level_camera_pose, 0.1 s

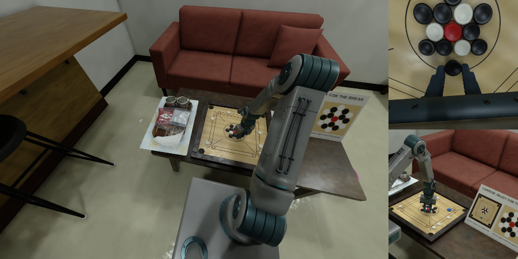R 294 736 469, 0 100 0, 93 0 37, 27. Base. Camera 1265, 0 82 58, 100 0 0
R573684367500600500593500537027 B500500500

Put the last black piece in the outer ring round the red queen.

R573687368500600500593500538023
